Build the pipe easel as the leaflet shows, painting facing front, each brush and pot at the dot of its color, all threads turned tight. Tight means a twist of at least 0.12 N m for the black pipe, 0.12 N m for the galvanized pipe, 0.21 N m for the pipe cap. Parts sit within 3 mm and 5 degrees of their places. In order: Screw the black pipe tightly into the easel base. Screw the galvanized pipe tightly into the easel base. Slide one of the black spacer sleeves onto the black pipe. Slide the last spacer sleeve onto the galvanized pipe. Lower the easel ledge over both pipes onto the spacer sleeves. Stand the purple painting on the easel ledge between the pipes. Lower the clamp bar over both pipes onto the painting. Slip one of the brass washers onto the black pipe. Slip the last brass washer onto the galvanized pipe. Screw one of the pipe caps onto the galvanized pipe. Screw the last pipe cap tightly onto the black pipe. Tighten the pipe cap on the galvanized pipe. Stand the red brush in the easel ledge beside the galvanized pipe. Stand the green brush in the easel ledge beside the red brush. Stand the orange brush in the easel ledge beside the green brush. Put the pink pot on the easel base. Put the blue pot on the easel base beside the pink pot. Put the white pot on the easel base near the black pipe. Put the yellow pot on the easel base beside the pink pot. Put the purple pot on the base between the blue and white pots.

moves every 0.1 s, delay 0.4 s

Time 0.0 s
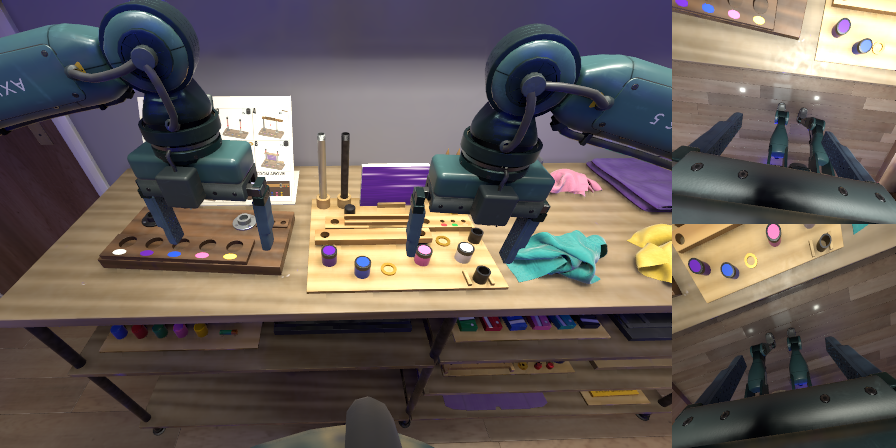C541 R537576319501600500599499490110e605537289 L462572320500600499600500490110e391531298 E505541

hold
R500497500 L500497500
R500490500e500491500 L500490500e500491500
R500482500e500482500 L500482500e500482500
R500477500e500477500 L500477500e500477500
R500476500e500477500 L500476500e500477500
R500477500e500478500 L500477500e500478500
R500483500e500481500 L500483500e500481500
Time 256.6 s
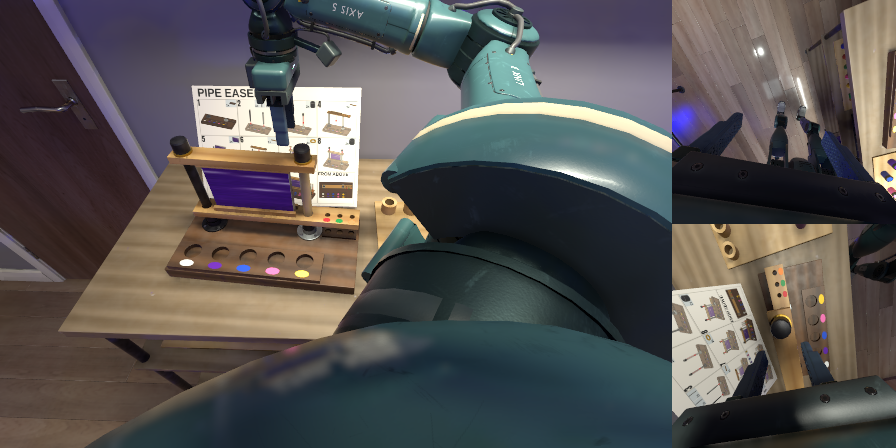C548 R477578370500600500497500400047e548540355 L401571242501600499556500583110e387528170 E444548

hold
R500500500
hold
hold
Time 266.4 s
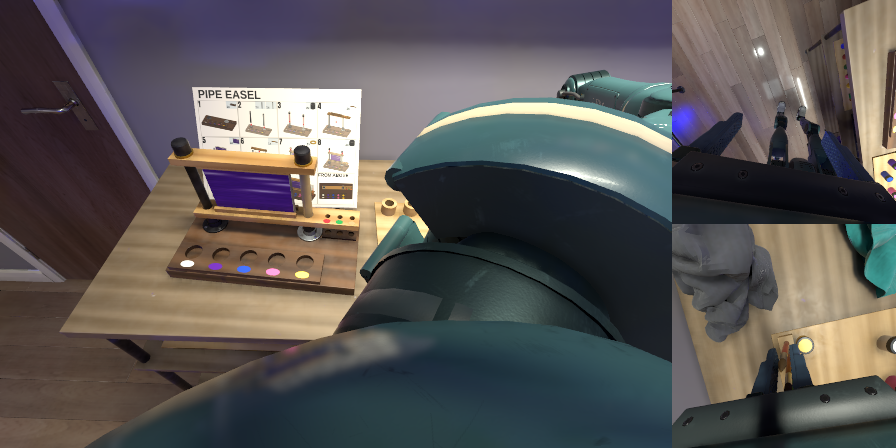C548 R629620391526596499497500400012e592547322 L401572242501600499556500583110e387528170 E444548

hold
R500490500
R499479500
R500471499
R499468497500502500500
R493466485500508500500
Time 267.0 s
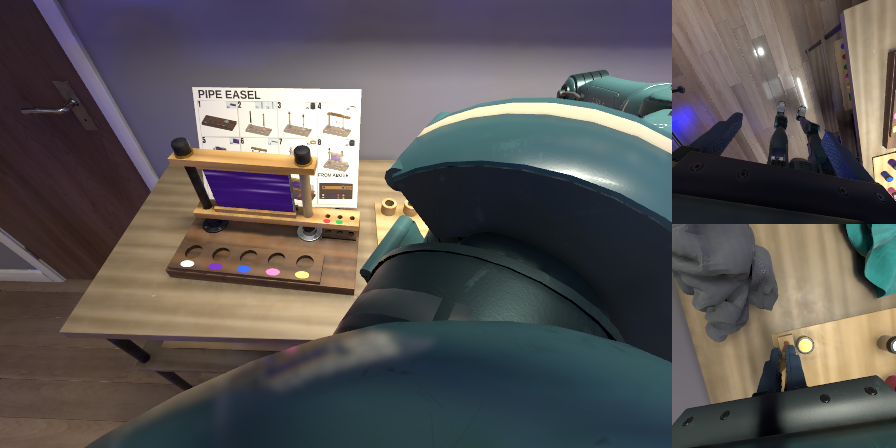C548 R629620391526596499497500400008e592547322 L401572242501600499556500583110e387528170 E444548

R485467473499515500500e513483472
R468475471500522500500e511485474
R452485475500527500500e507490481
R443492480499531500500
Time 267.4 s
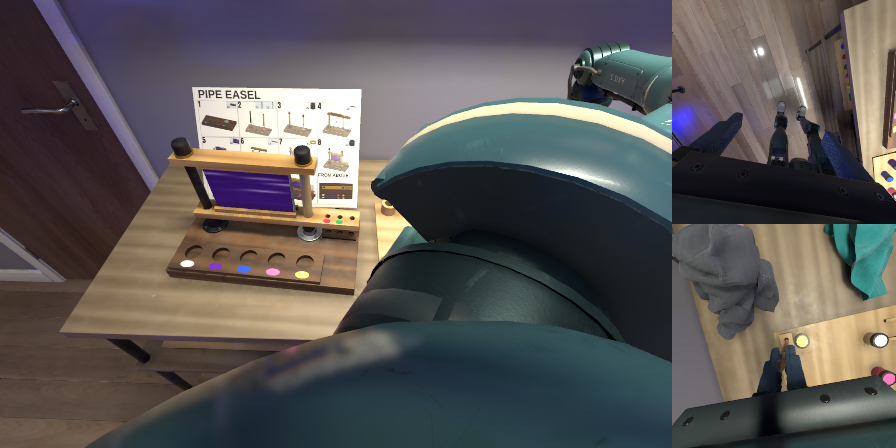C548 R628607389526597498494500400008e593541319 L401572242501600499556500583110e387528169 E444548

R440496484499533501500
R438497485499535501500
R438497486500537501500e497505509
R437498487500539501500
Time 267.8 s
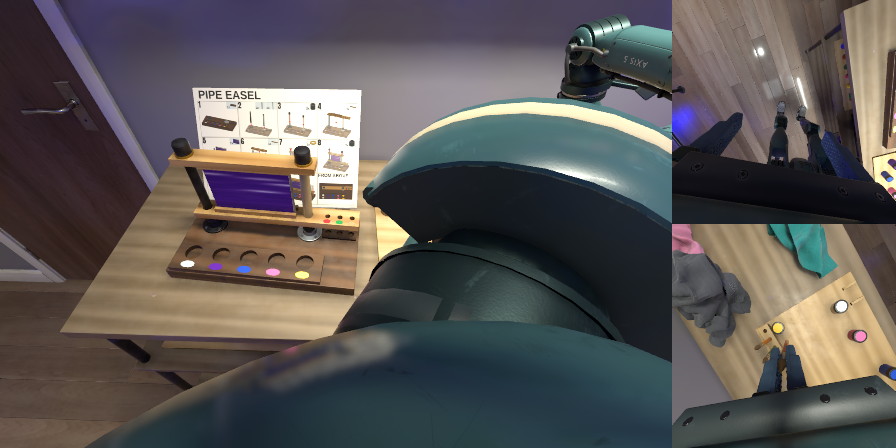C548 R612598378525596490460501408008e598535309 L401572242500600499556500583110e387528170 E444548

R438498488499540501500e495495510
R437497488499541500500
R436497487500541500500
R436497488500541501500
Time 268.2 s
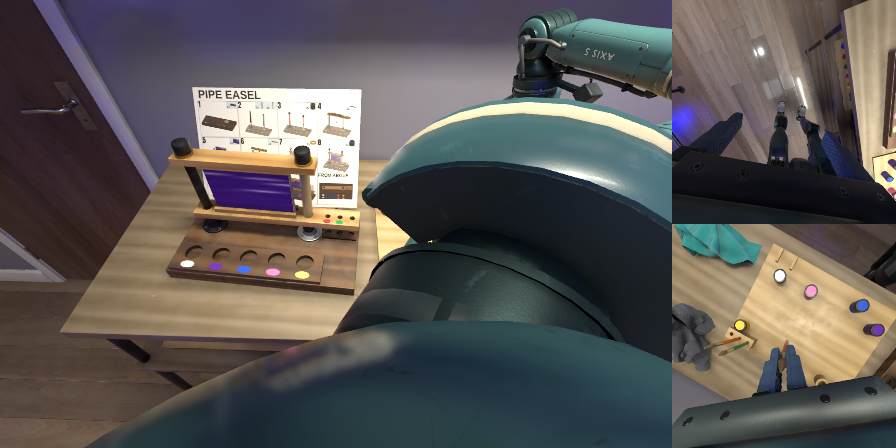C548 R585595372516597479419501442008e597534310 L401572242501600499556500583110e387528170 E444548

R436497489500542501500
R437497490500540501500e494504512
R437497490500539501500e494507513
R437497490500538501500
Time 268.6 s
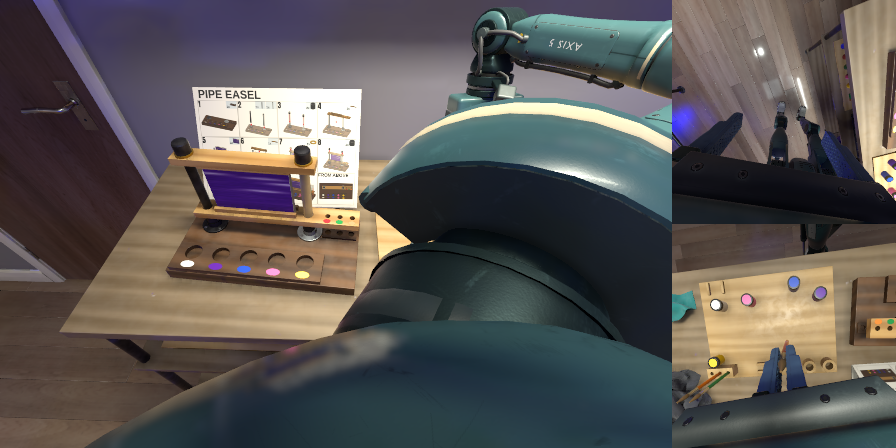C548 R558594366501597474400501499008e595532314 L401572242500600499556500583110e387528170 E444548

R438497490499537501500
R439497490499535501500
R440497493500532500500
R444499502500528500500e475511532
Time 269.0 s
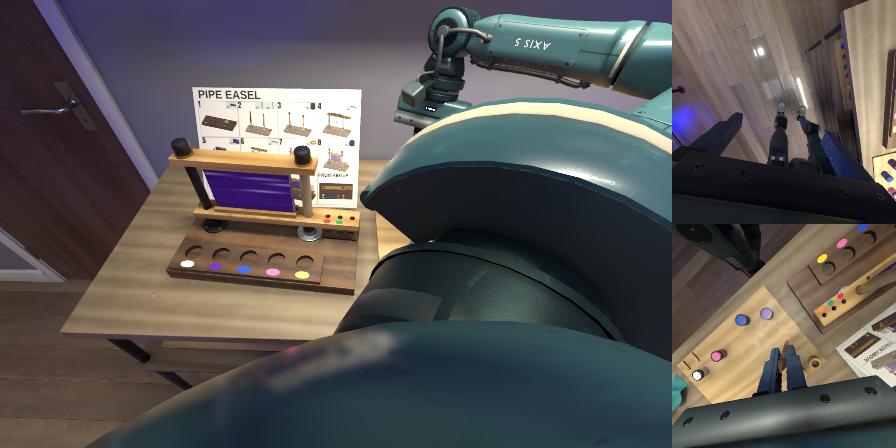C548 R531593362486597479417500556008e593534319 L401572242500600499556500583110e387528170 E444548

R451501512500524501500
R467504522500519501500
R483507526500514501500
R494509519501508500500
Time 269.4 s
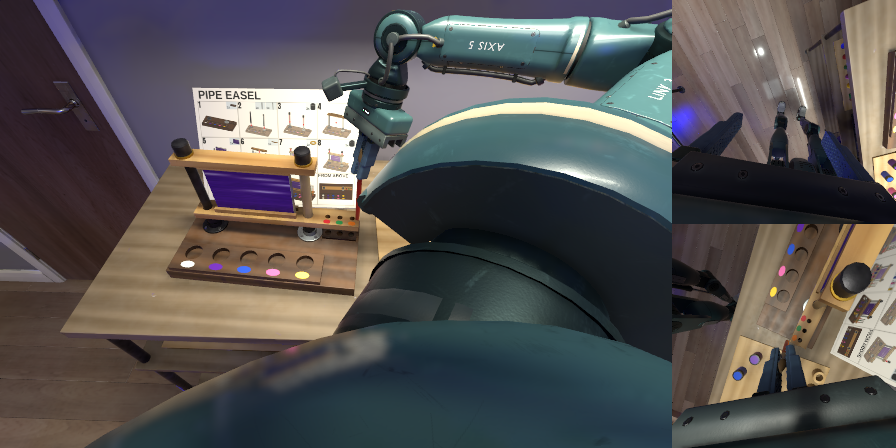C548 R505591359478597488454501589008e586534329 L401572242500600499556500583110e387528170 E444548

R499510509501504500500
R500507503
hold
hold
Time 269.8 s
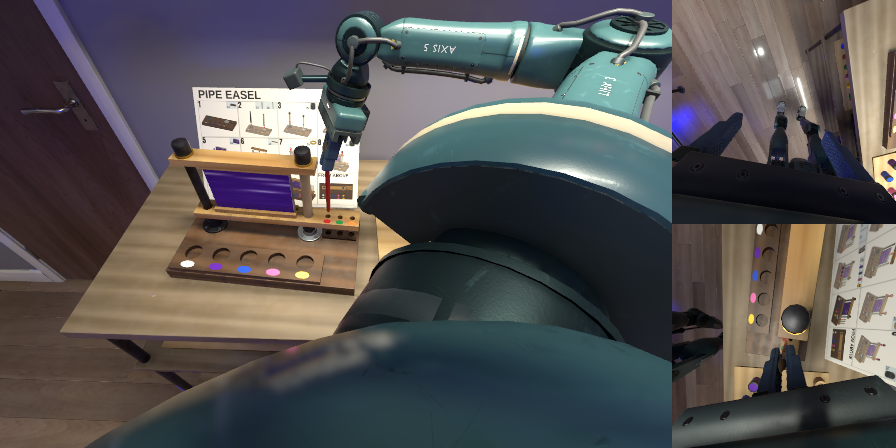C548 R492593367475597494478501598008e576538340 L401572242501600499556500583110e387528169 E444548

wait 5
R499502499
R499504498
R499505498
R500505499
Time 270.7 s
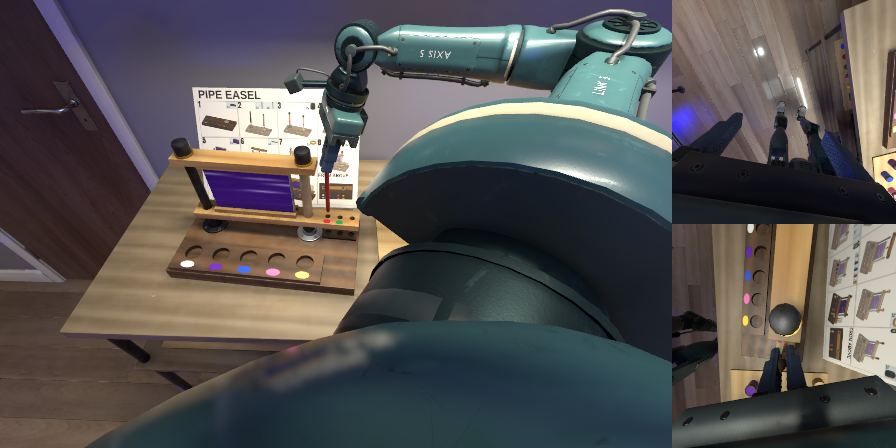C548 R492596369475597495480500598008e575538341 L401572242501600499556500583110e387528170 E444548

R500505499
R500505499
R500504499
R500504500
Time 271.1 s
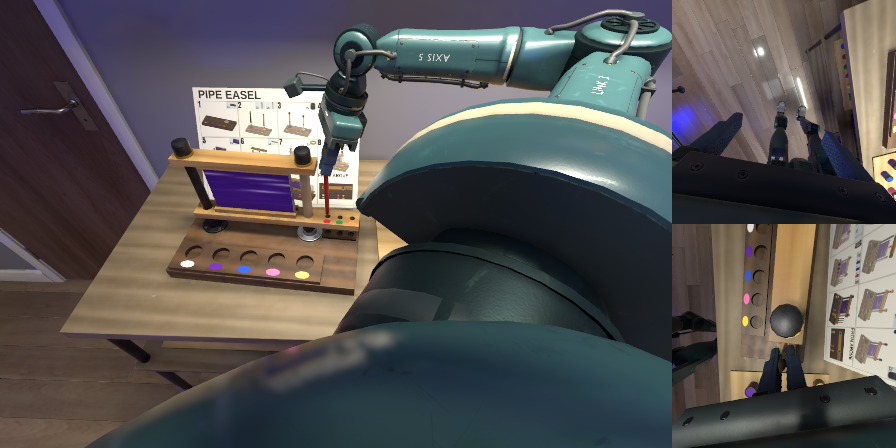C548 R492597368474597495480500598008e575539341 L401572242501600499556500583110e387528170 E444548

R500504500
R500503500
hold
hold
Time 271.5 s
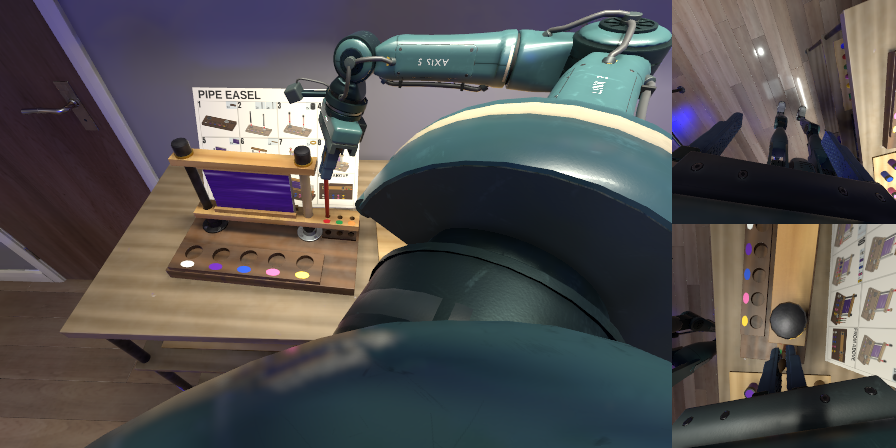C548 R492599368475597495480500598008e575538341 L401572242501600499556500583110e387528170 E444548

hold
R500508501
R500516501
R500521501
R501523501
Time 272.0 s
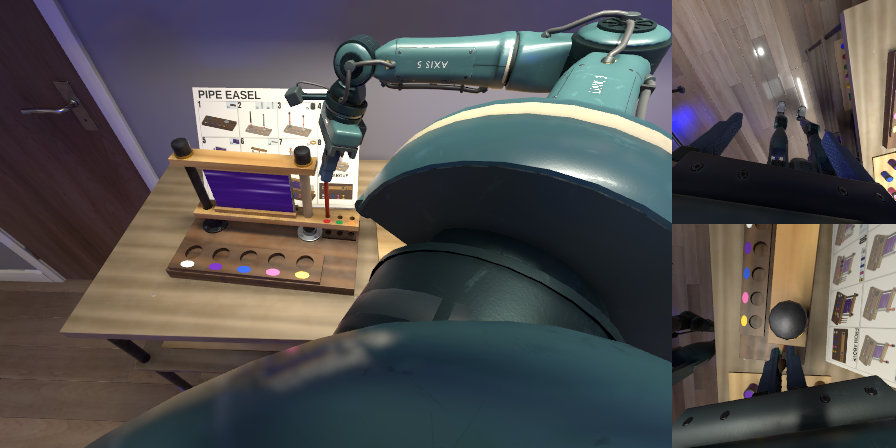C548 R492600368475597495480500598008e575538341 L401572242501600499556500583110e387528170 E444548

R501521500
R500516500
R500511500
R500507500
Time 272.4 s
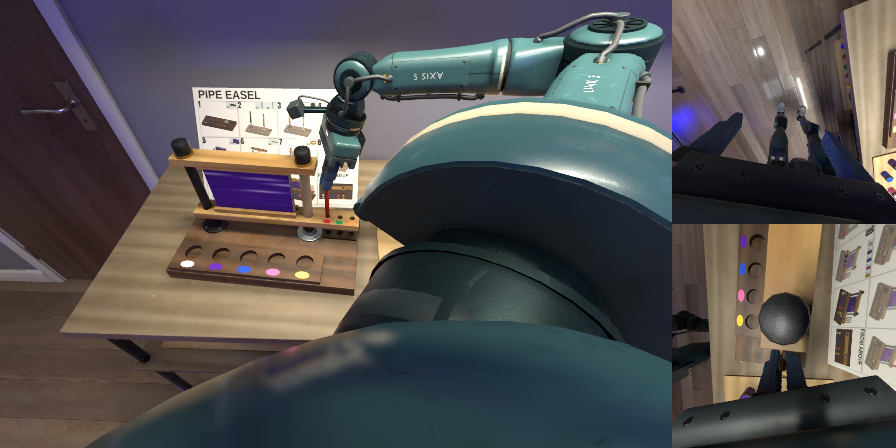C548 R492607368475597495480500598008e574539342 L401572242501600499556500583110e387528170 E444548

R500503500
hold
hold
R500500500500500500514
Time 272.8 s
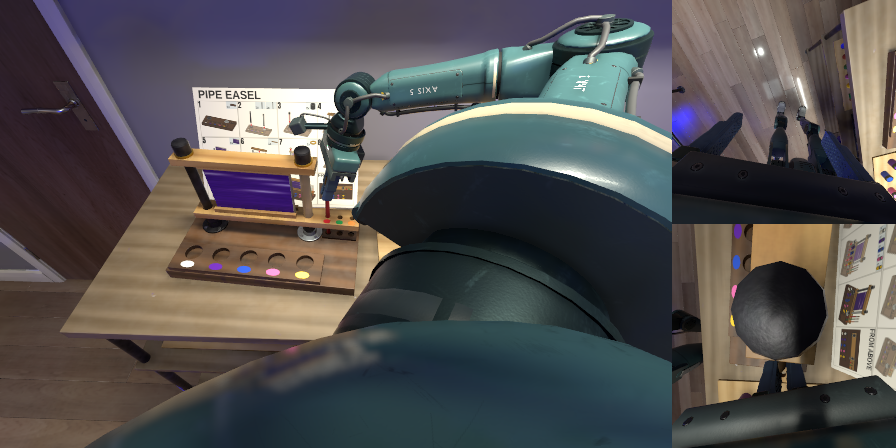C548 R492614368475597495480500598008e573539343 L401572242501600499556500583110e387528170 E444548

hold
hold
hold
hold
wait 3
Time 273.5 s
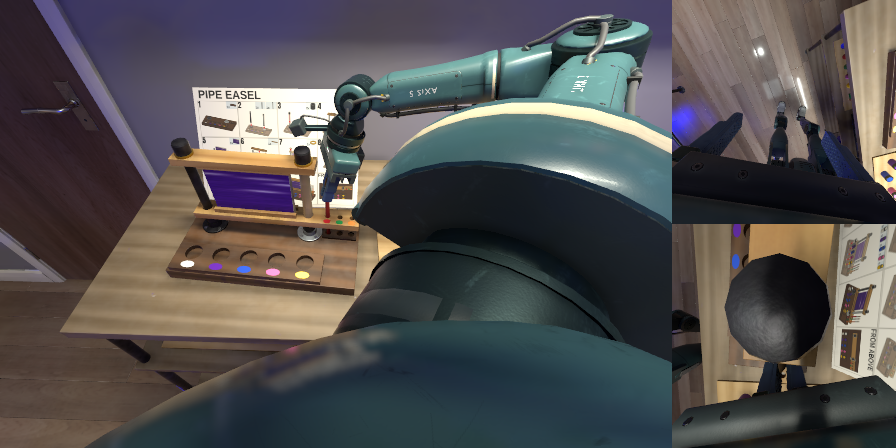C548 R492615368475597495480500598009e573539343 L401572242501600499556500583110e387528170 E444548

hold
R500489500500500500504
R500477500
R500470500
R502468501500499500500
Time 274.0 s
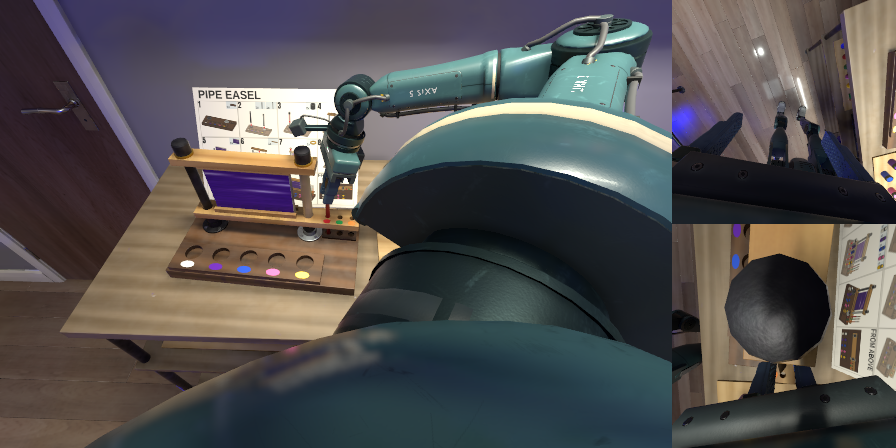C548 R492615368475597495480500598022e573539343 L401572242501600499556500583110e387528170 E444548

R513472503500493500500
R528480504500486500500e516498486
R545489507499476500500e520496481
R558497509499467500500e520493479
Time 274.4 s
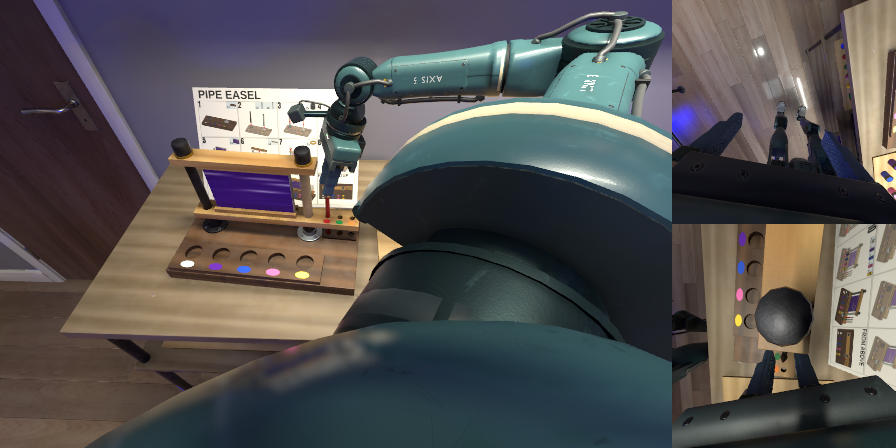C548 R492606368475597495480500598026e574538341 L401572242501600499556500583110e387528170 E444548

R562501509500461500500e516494482
R562500509500457500500
R562500509500454500500
R561501509500453500500
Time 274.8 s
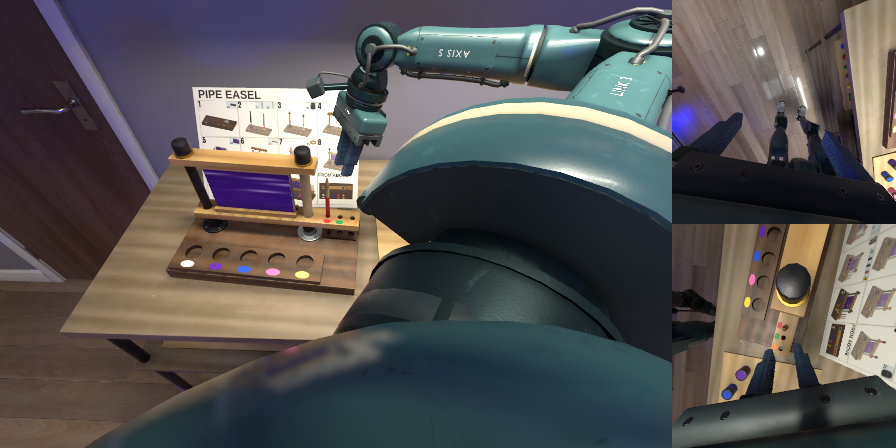C548 R504597370476597489460500591026e581537336 L401572242501600499556500583110e387528170 E444548

R559501510501453499500e505499493
R559500511501452499500e504499494
R559500511500452500500e504498494
R559500511500453500500e505495492
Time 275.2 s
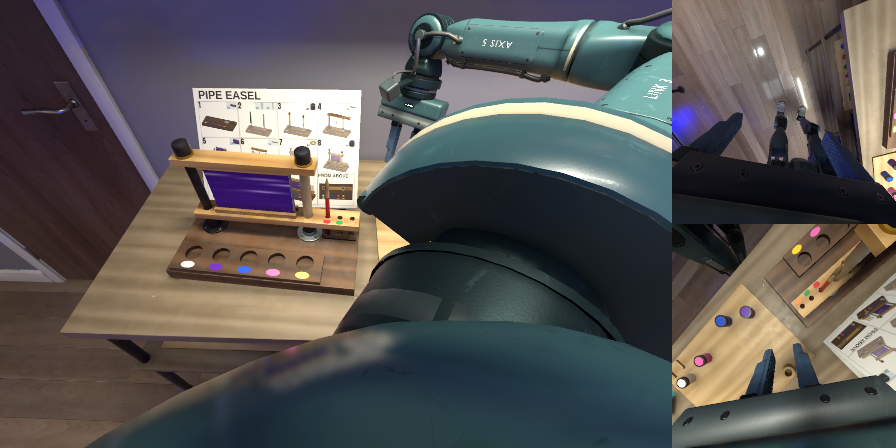C548 R531597374487596477413500550026e587534329 L401572242501600499556500583110e387528170 E444548

R559501512501453500500e506496491
R561501513501452499500e507496489
R561502514500453499500e507497488
R561503514500455500500
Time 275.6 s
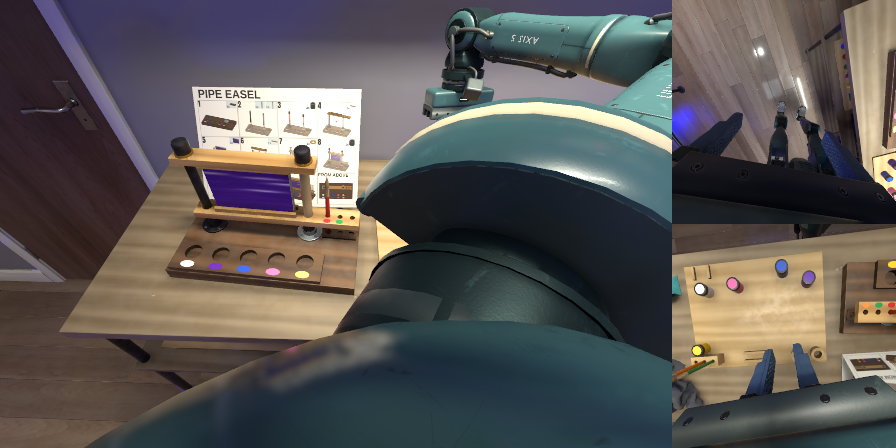C548 R558597379505596474402499481026e589533326 L401572242501600499556500583110e387528170 E444548

R559504514500460500500
R556505513501465499500
R545506511501473500500
R535507509500480500500
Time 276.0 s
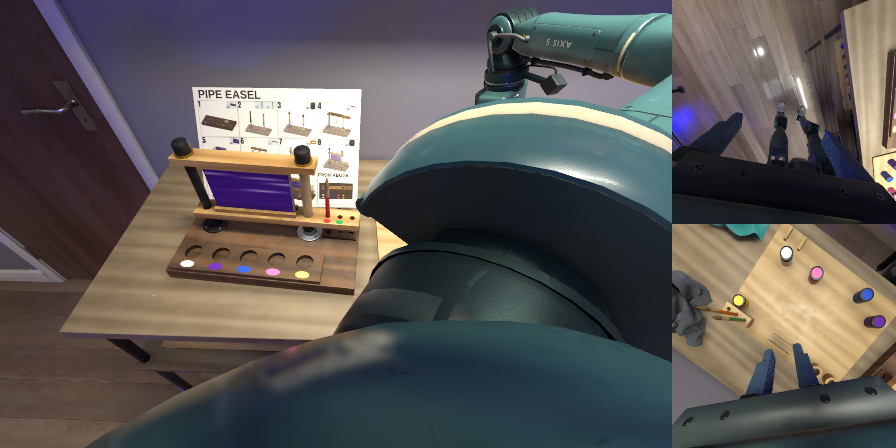C548 R584597384520596483438499421026e592531321 L401572242501600499556500583110e387528170 E444548

R522508506500488500500
R511508504501494500500
R505505501
hold
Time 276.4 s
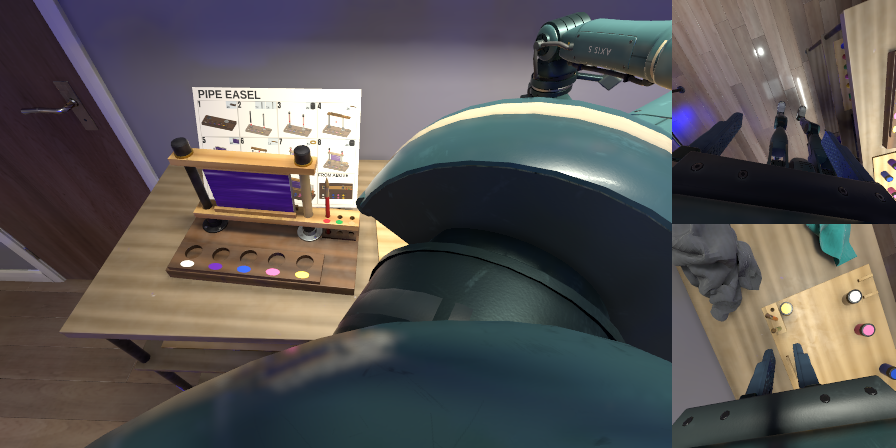C548 R608600389525597495485499401026e594531317 L401572242501600499556500583110e387528170 E444548

R500500500
hold
hold
hold
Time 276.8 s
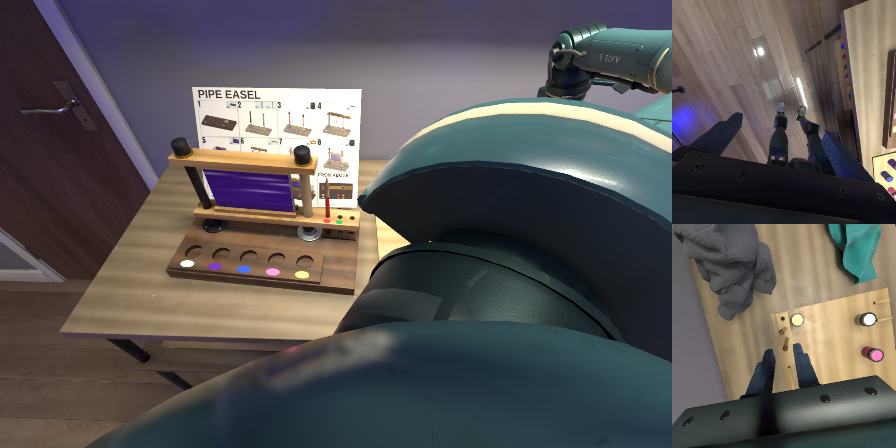C548 R615603391526597499497499400026e594533318 L401572242501600499556500583110e387528169 E444548

hold
R499508500
R499517501
R500525501e499511503
R500529500
R499527500
R500522500500500499500
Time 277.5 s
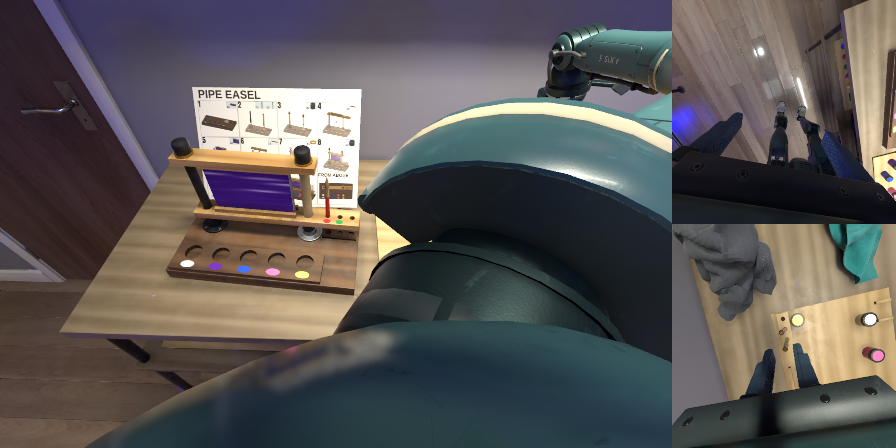C548 R615604391526597499497499400026e593533318 L401572242501600499556500583110e387528170 E444548

R500516500
R499510500
R500504500
hold
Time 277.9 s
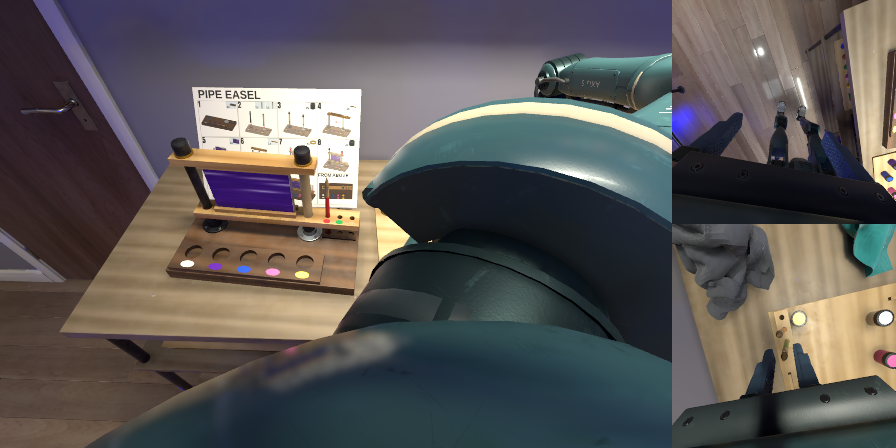C548 R615615391526597499497499400026e593538320 L401572242501600499556500583110e387528169 E444548

hold
R500500500500500500474
hold
hold
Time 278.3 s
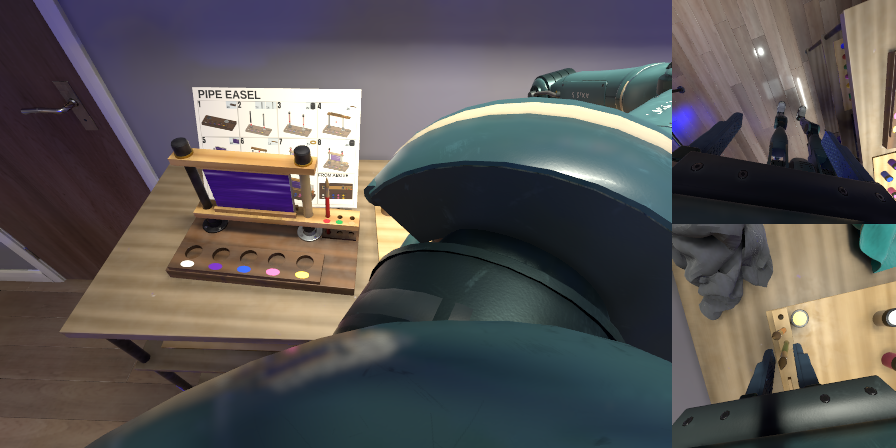C548 R615620391527596499497500400026e592539322 L401572242501600499556500583110e387528170 E444548

hold
hold
hold
hold
hold
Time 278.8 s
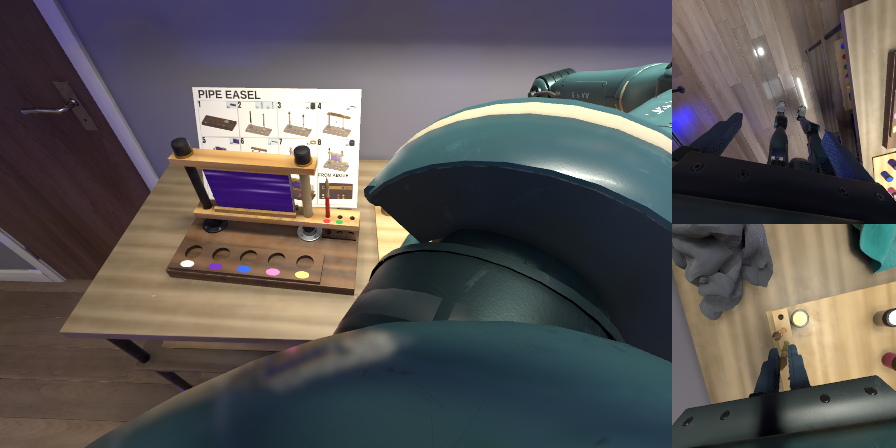C548 R615620391527596499497500400009e592539322 L401572242501600499556500583110e387528170 E444548

R500490500
R500479500
R500471499e504492493
R497467499500502500500e504492492
R484468496500510500500e502489495
R469471493499520499500e499488498
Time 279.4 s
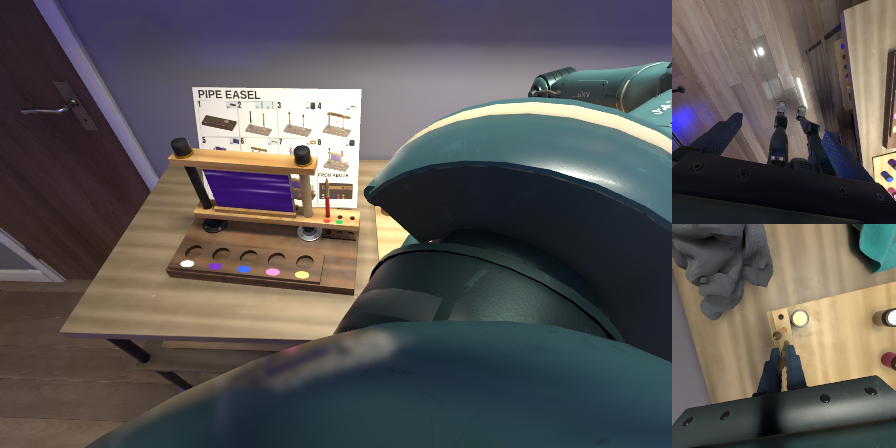C548 R615619391527596499497500400008e592538321 L401572242501600499556500583110e387528169 E444548

R455478489499529500500e497491504
R445486487500536500500e496495506
R442491486500541500500e495501509
R442493486500544500500
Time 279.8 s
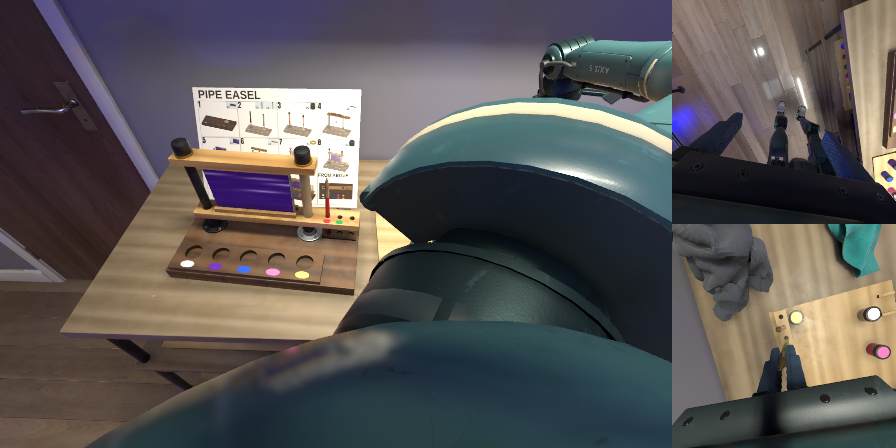C548 R612605390526596497490500400008e593534318 L401572242500600499556500583110e387528170 E444548

R442494487500545501500
R443495487499545501500
R444496488499546501500e495505509
R444496488500546500500e497506506
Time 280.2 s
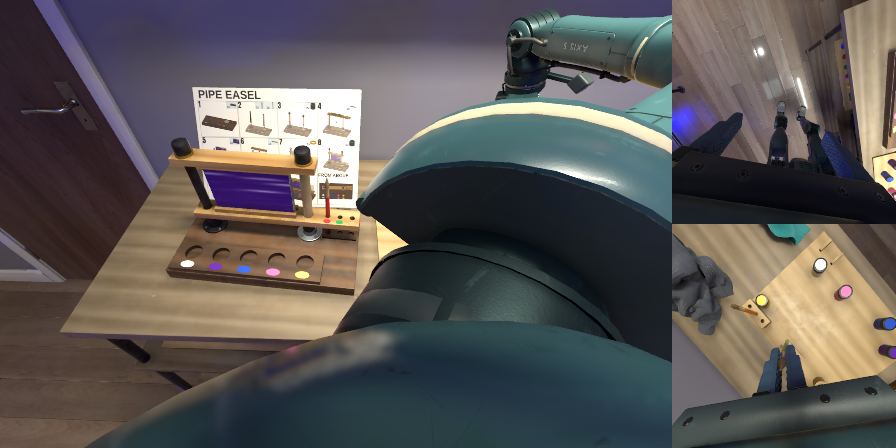C548 R590598385522596485442500418008e592531320 L401572242500600499556500583110e387528170 E444548

R444496489500546500500e498505504
R445496490500546501500
R444496491500546501500
R444497491500545500500
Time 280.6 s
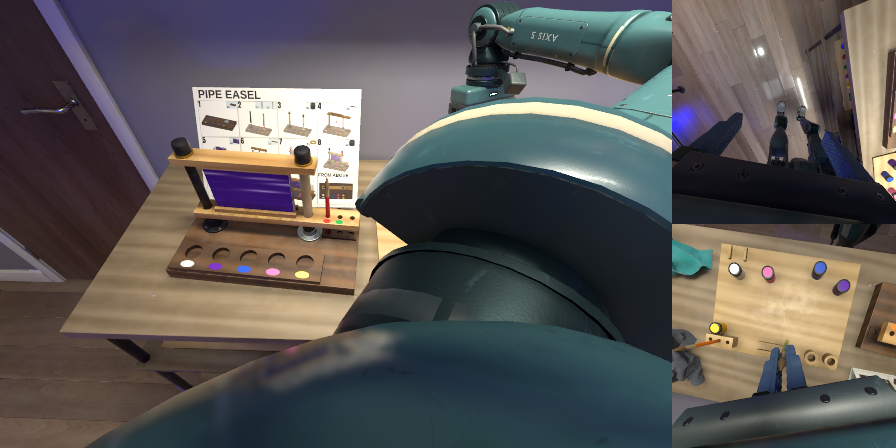C548 R565595379508596474404500473008e590532324 L401572242500600499556500583110e387528170 E444548

R442497491500545500500e496503506
R441498490500544501500e494503508
R444499491500539501500e492504511
R447501491500534500500
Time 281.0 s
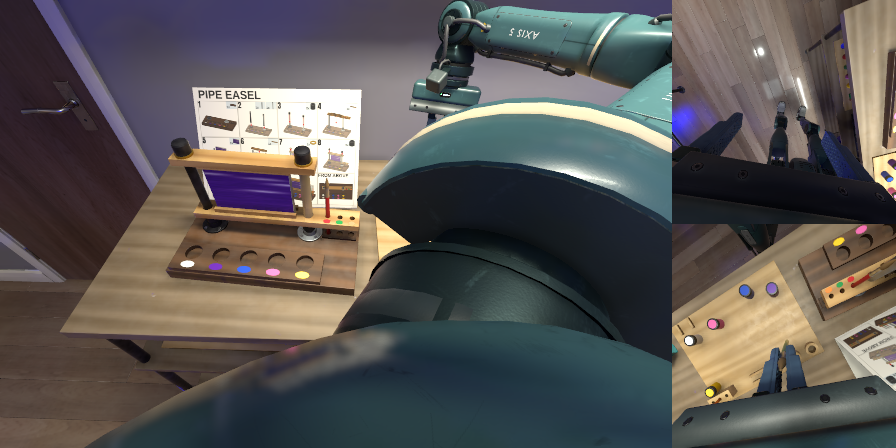C548 R541593375490596476409500541008e589534325 L401572242500600499556500583110e387528170 E444548

R456503494500526500500
R467506495500519501500
R479507497500511501500
R489507498
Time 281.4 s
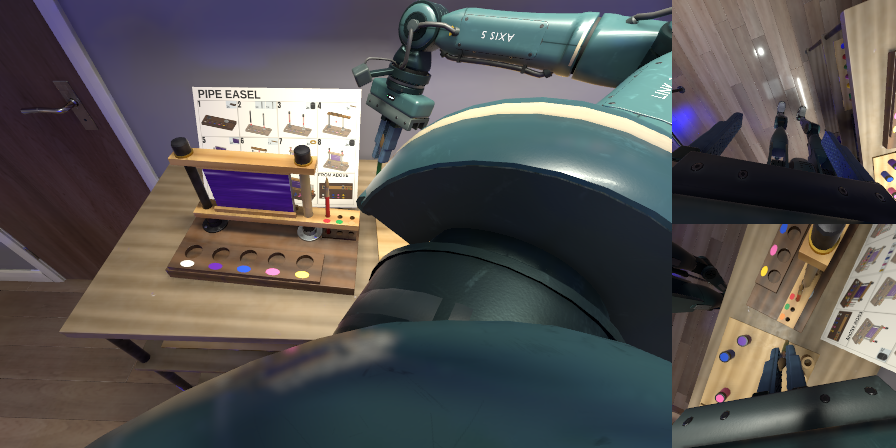C548 R516592371477597487451500587008e586534329 L401572242501600499556500583110e387528170 E444548

R495505499500501500500
hold
hold
hold
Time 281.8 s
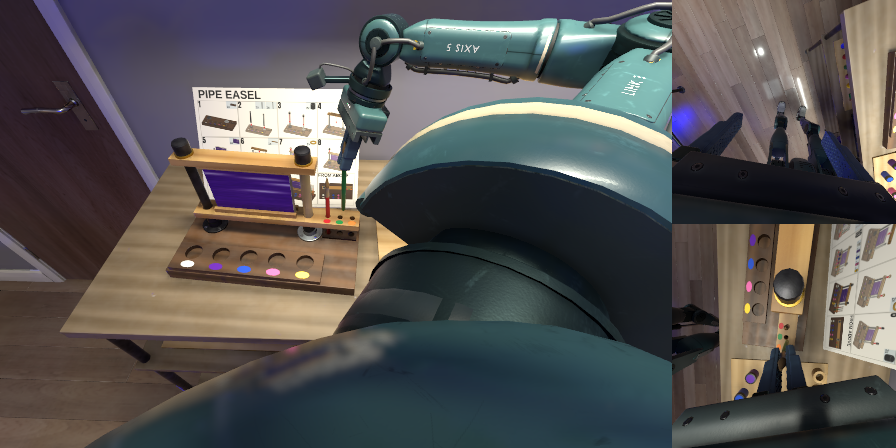C548 R500594368474596494479500598008e581536335 L401572242501600499556500583110e387528170 E444548

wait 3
R500501500
R500503499
R500504498
R501504499
R501505499
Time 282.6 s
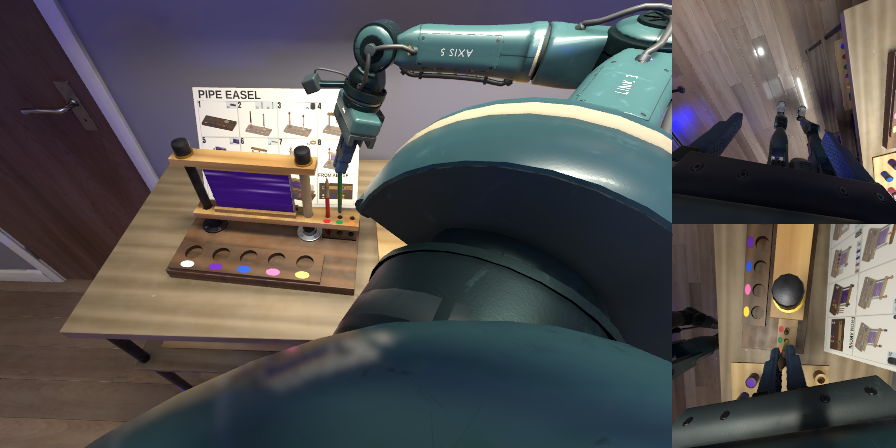C548 R499595368474596495480500598008e580536336 L401572242501600499556500583110e387528170 E444548

R500505499
R500505500
R500505500
R500504500
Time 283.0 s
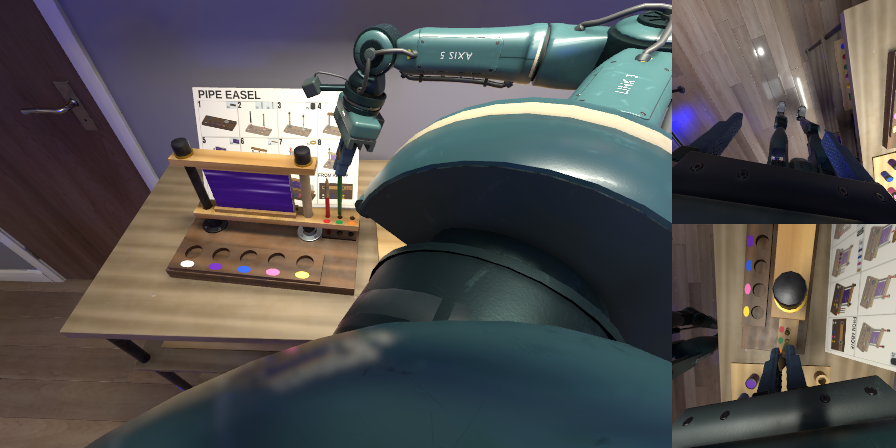C548 R499597368474596495480500598008e580536336 L401572242501600499556500583110e387528170 E444548

R500504500
R500503500
hold
hold
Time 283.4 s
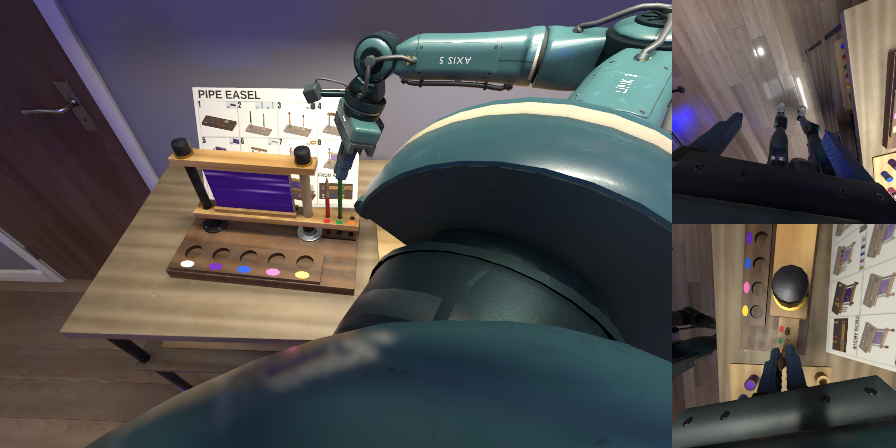C548 R499599367474596495480500598008e580536336 L401572242501600499556500583110e387528170 E444548

R500508500
R500516500
R501521501
R501523501500500501500
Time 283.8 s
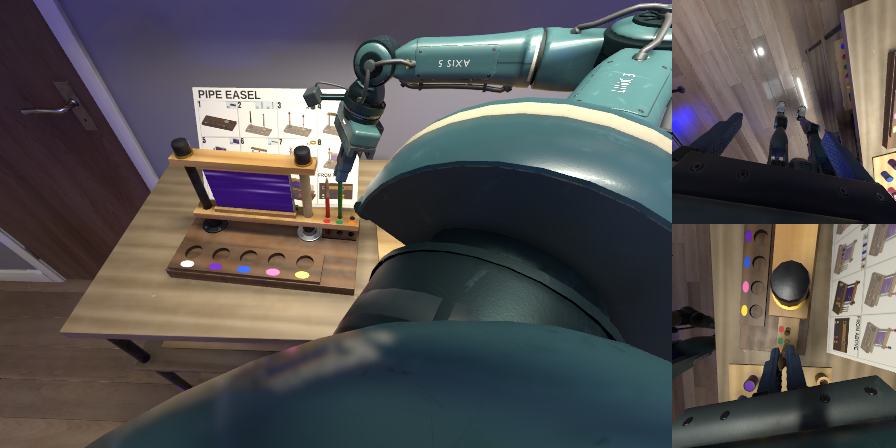C548 R499600367474596495480500598008e580536336 L401572242501600499556500583110e387528170 E444548

R500521500
R500515500
R500511500
R500507500
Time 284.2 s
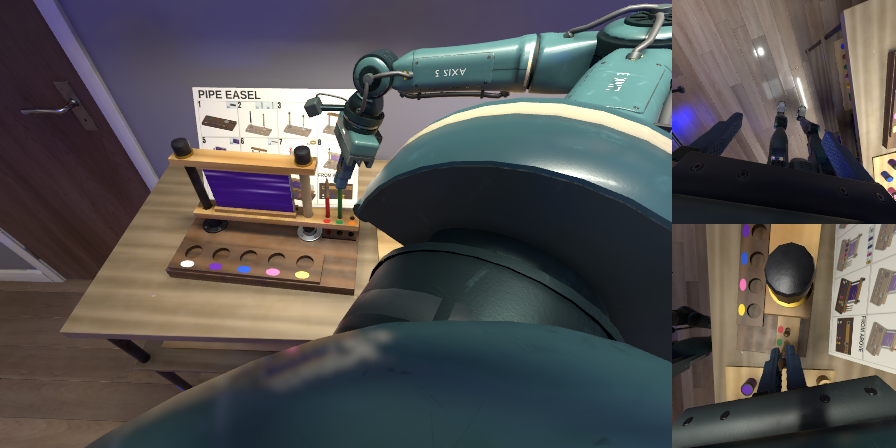C548 R499606368474596494480500598008e579536337 L401572242501600499556500583110e387528170 E444548

R500504500
hold
hold
R500500500500500500514
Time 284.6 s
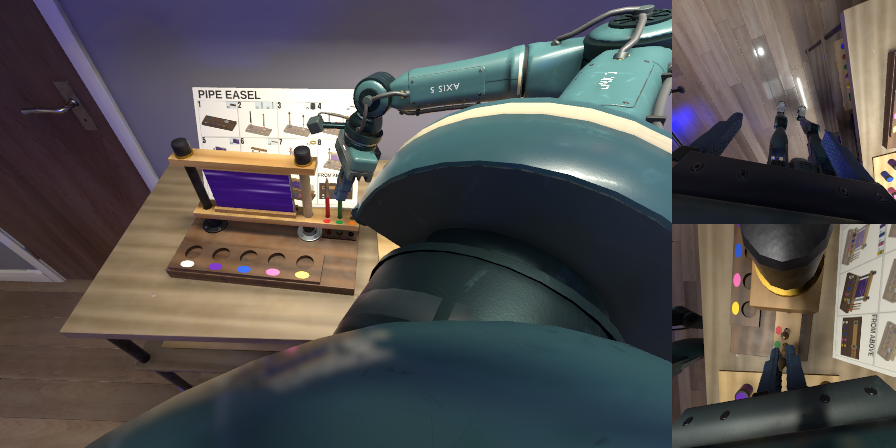C548 R499614368473596494480500598008e578536338 L401572242501600499556500583110e387528170 E444548

hold
hold
hold
hold
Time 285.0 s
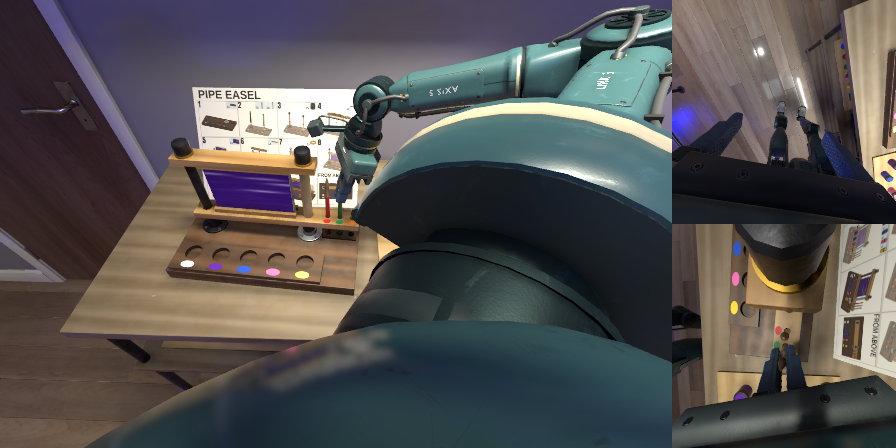C548 R499615368473596495480500598008e578536338 L401572242501600499556500583110e387528170 E444548

hold
hold
hold
hold
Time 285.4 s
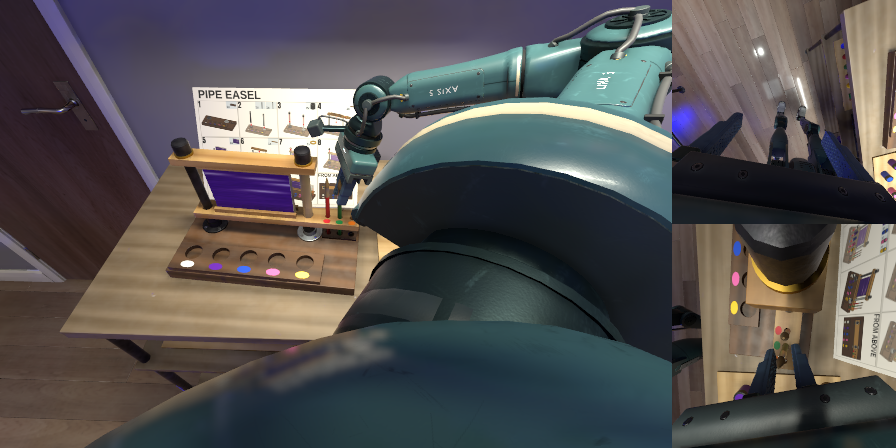C548 R499615368473596494480500598022e578536338 L401572242501600499556500583110e387528170 E444548

hold
R500490500500500500504
R500478500
R500470500
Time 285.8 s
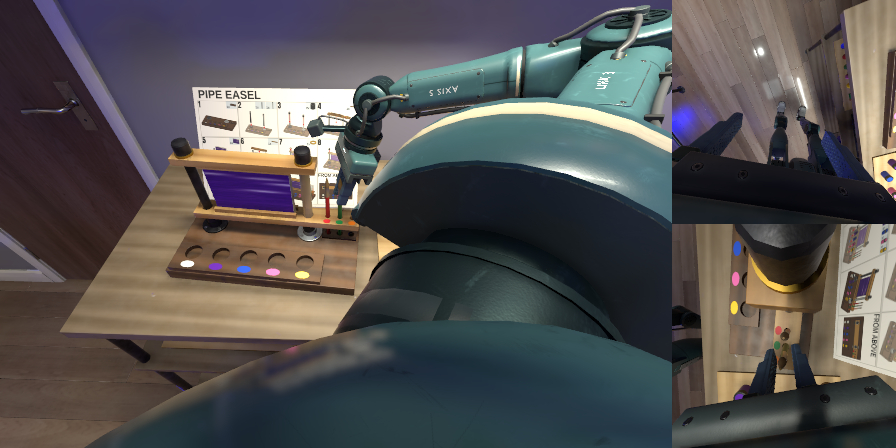C548 R499615368473596495480500598022e578536338 L401572242501600499556500583110e387528170 E444548

R502468500e506500494
R513472502499502500500e512500488
R527479505499504500500e517495481
R543489508500506500500
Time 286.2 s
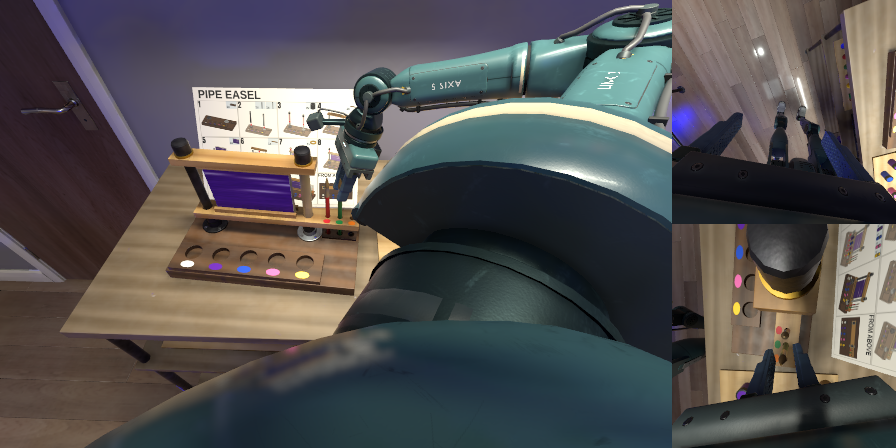C548 R499610368473596495480500598026e579536337 L401572242501600499556500583110e387528169 E444548

R555497511500509500500
R559500512500511500500
R560501512500511499500e519493467
R560501511500512499500e515498471
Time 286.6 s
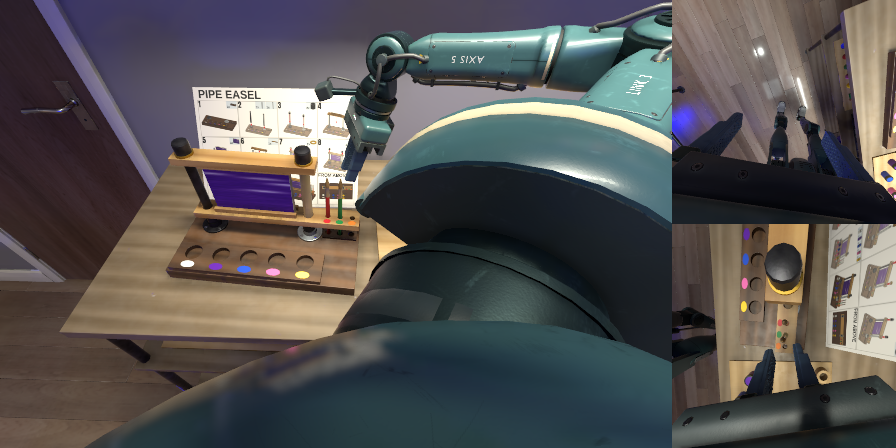C548 R505598369473596495483501599026e584534332 L401572242501600499556500583110e387528169 E444548

R560500512500513500500
R561500512500514500500
R560500512500514499500
R561501512500514499500e505501486
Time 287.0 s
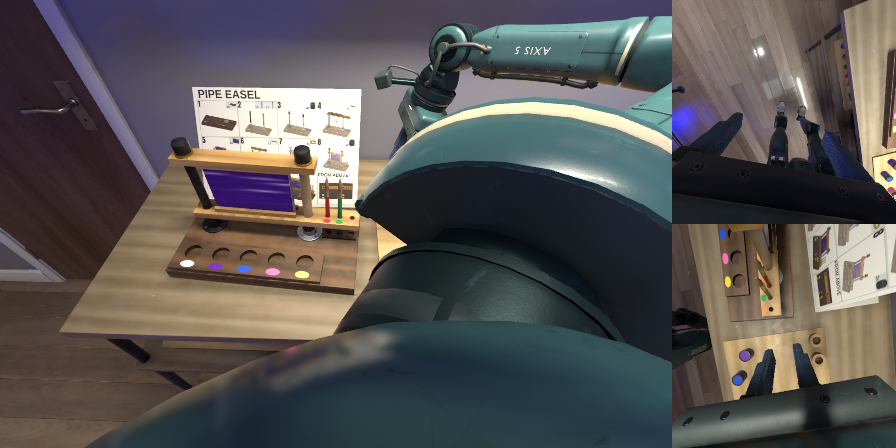C548 R531597374473596499498500600026e593530317 L401572242501600499556500583110e387528170 E444548

R561501512500513499500e504504490
R560501511500513499500e503506494
R560501511500513499500
R560502512500513499500
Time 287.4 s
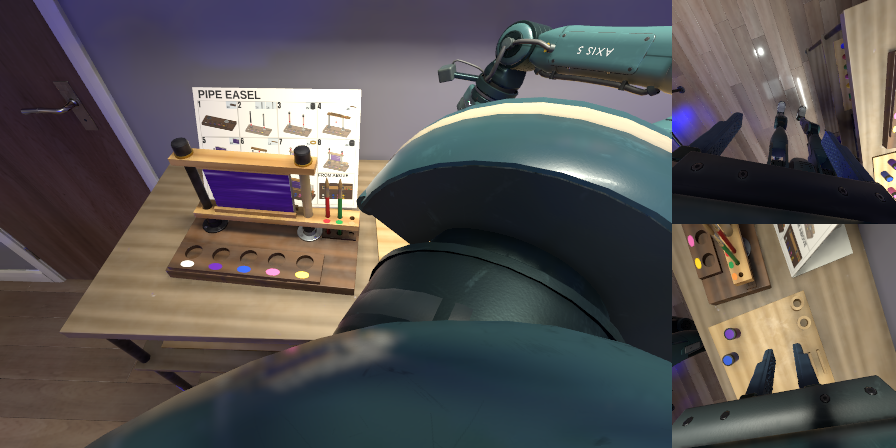C548 R557597379473596504519501598026e598529307 L401572242501600499556500583110e387528170 E444548

R559503512500512499500
R556504511500510499500
R553506511500509499500
R544507509500507499500
